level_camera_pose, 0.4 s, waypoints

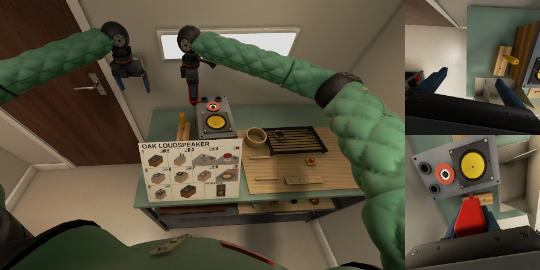R -39 431 595, 1 100 0, 6 0 -100, 42. L -299 426 608, 0 100 0, 99 0 -13, 110. Base. Camera 781, 0 78 63, 100 0 0
R490608399501600500506500400042 L425606402500600500599500487110 B500500500

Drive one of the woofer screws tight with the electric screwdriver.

R500604408501600500509500400032
